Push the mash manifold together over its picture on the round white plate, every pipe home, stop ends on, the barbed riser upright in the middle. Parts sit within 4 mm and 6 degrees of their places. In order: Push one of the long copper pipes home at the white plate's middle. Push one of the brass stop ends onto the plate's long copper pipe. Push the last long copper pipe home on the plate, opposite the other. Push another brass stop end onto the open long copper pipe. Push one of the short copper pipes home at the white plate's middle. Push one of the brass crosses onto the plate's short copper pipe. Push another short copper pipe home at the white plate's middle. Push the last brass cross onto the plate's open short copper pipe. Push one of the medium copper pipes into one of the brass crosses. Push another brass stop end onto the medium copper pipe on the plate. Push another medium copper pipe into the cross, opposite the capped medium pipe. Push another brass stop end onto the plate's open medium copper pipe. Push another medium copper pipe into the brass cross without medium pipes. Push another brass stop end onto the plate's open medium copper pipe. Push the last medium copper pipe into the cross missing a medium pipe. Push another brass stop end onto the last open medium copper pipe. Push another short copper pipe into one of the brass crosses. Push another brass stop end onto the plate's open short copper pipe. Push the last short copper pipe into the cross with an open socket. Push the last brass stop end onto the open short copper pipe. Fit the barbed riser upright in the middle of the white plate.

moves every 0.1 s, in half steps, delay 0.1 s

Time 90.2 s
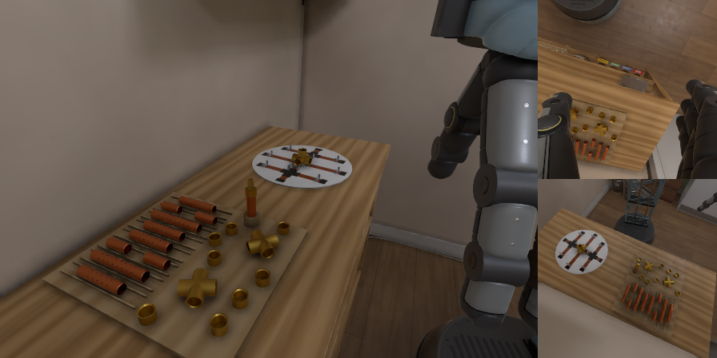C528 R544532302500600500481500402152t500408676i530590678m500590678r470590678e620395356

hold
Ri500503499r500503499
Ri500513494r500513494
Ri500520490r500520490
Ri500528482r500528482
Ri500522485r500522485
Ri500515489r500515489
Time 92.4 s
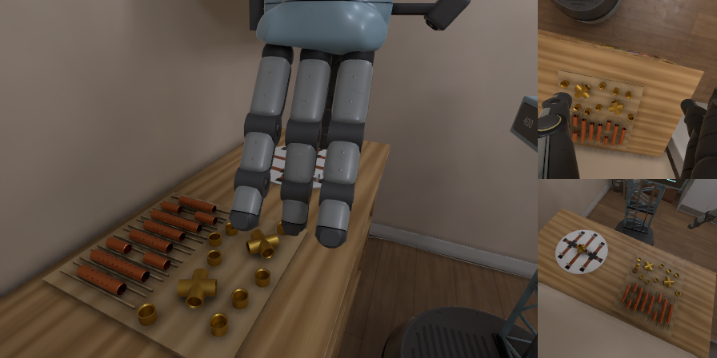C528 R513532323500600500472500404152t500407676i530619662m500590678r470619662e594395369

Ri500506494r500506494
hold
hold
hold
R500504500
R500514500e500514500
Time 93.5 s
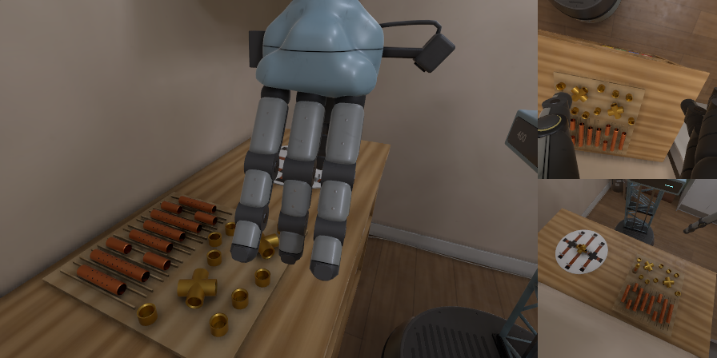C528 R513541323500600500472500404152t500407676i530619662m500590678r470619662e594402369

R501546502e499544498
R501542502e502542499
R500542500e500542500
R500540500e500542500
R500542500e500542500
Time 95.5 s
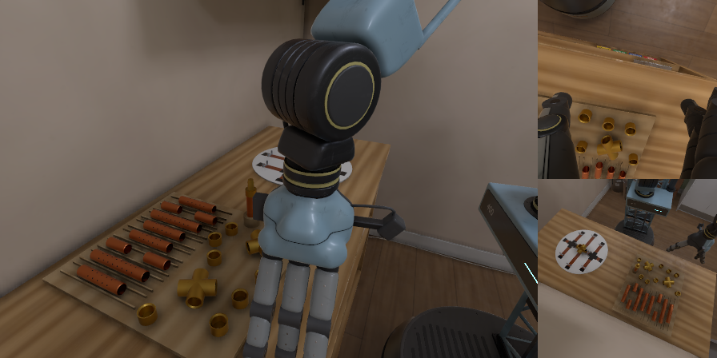C528 R513583323500600500472500404152t500407676i530619662m500590678r470619662e594446369

hold
hold
hold
R493490508500496500500t500503500m500498500
R482480519500490500500t500505500m500495500
R463476543500478500500
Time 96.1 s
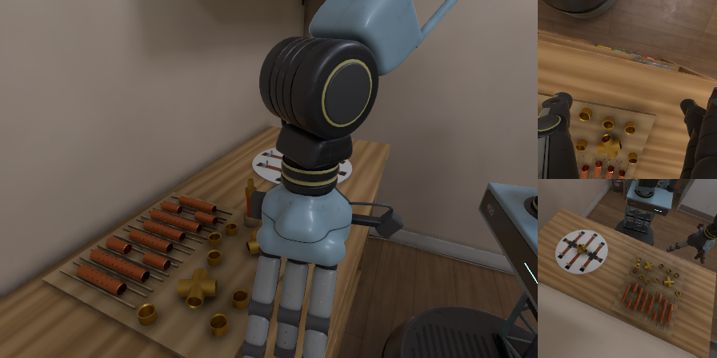C528 R511581325500600500475500403152t500410676i530619662m500588678r470619662e595445370

R447482561500466500500m500499500
R431494577500458500500t500505502i500504496m500492503r500504496
R424506584500454500500t500500499i500506495m500499500r500506495
R419514588500454500500t500502501m500496501
R421516587498454501500t500507502i500502498m500489502r500502498
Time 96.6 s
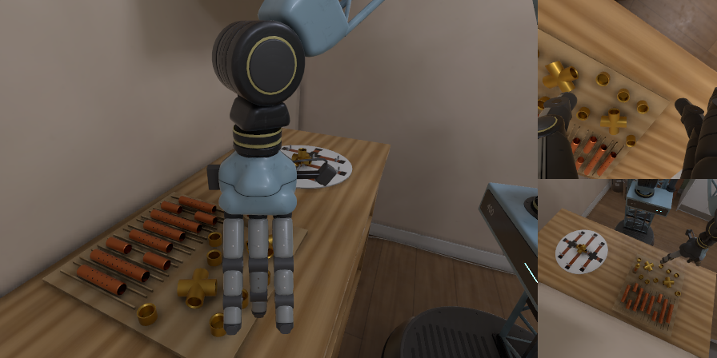C528 R494580343501600500512500401145t500414676i530622660m500582679r470622660e586451381

R422514588500452503500t500500499i500503497m500502499r500503497
R422514588501452502500t500502500i500501499m500499500r500501499
R421514587501452502500t500496498i500503497m500507497r500503497
R421514587500454500500
R423514586498454501500t500498499i500501499r500501499
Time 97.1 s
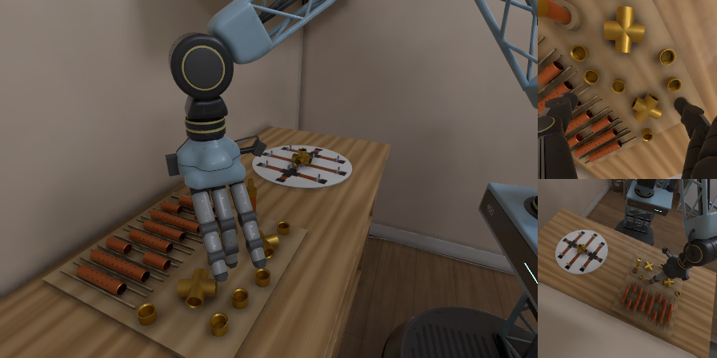C528 R476583364501600500549499413143t500415676i530624657m500581679r470624657e575460392

R423514586500454503500
R423516586501452502500m500501500
R423518586501454502500
R423532583501456502500
R432542575500460503500
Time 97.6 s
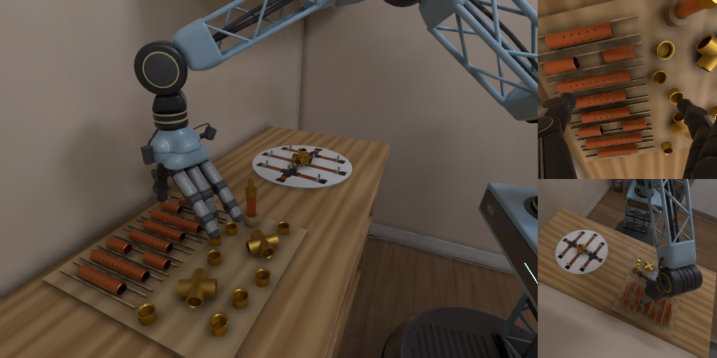C528 R455587386501600499580498441147t500414676i530625656m500584678r470625656e562475406

R450540556500470503500
R468528536501480502500
R483512514
hold
R502500499501500502500
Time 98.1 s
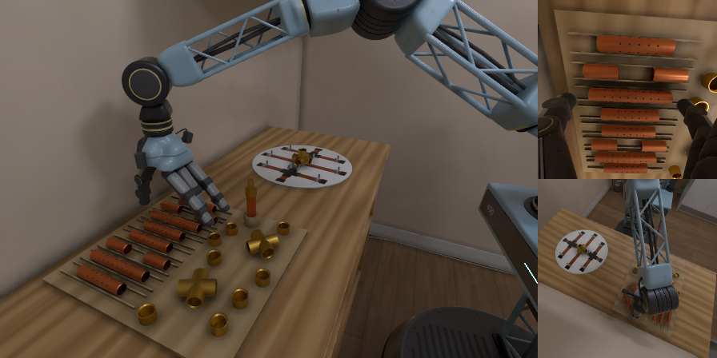C528 R445595397501600499591499458147t500414676i530625657m500584678r470625657e554489413

hold
R502502499
R505508496
R509516492
R507524492
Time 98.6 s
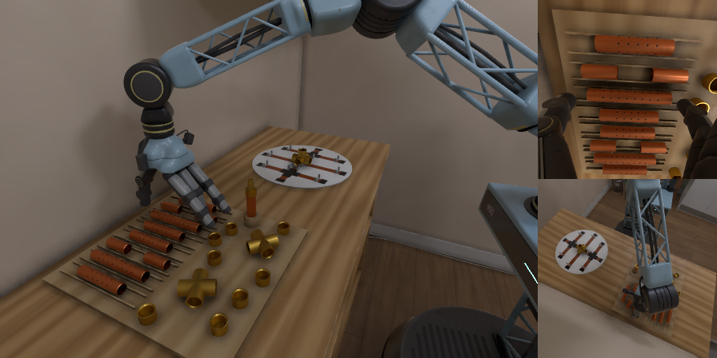C528 R446596396501600500591499458147t500414676i530625657m500584678r470625657e554489413

R503528497t500503500m500498500
R500524500t500506500m500495500
R500516500m500495500
Rt500504500m500495500
Rm500495500
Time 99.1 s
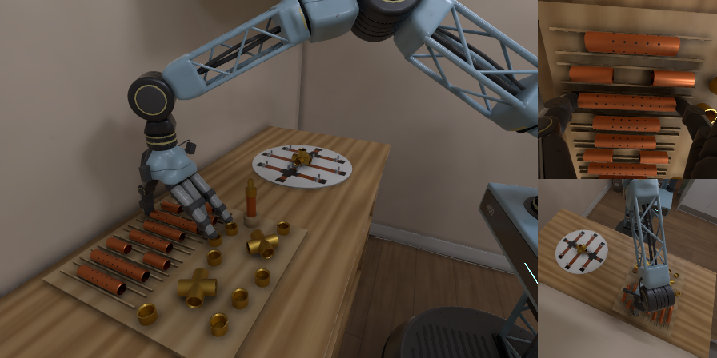C528 R447601395501600500591499458137t500419676i530625657m500579678r470625657e553490413

Rt500498500m500499500
Rt500504502i500497503m500491502r500497503
Rt500511503i500493506m500482503r500493506
Rt500516504i500493506m500475504r500493506
Ri500492506m500477503r500492506
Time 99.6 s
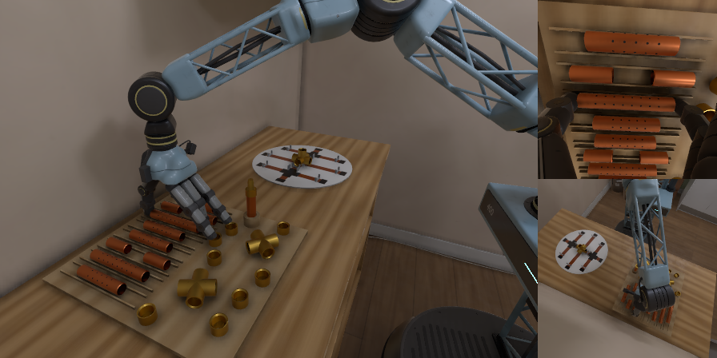C528 R447601395500600500591499458133t500419676i530621660m500576679r470621660e553490413

Rt500517502i500492506m500475502r500492506
Ri500492506r500492506
R501498502501502502500t500517502i500492505r500492505
R502486506501504502500i500492505r500492505
R508472517501510502500i500492505r500492505
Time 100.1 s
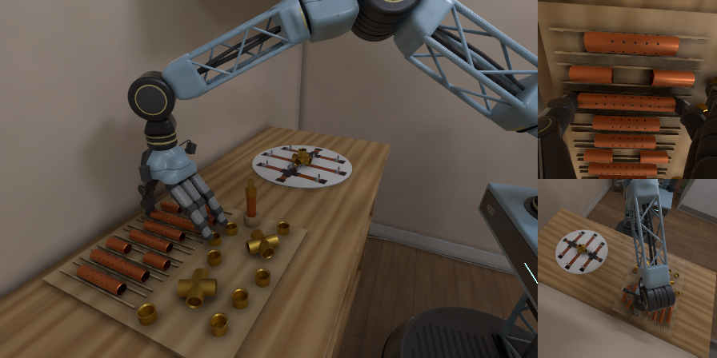C528 R447601396501600500590499457132t500421676i530609669m500576679r470613666e553490413

R521462542500524500500i500492505r500492505
R536460566500538500500i500492505r500492505
R547470590498552501500i500494503r500492505
R553488601498560501500r500492504
R558498610500562500500
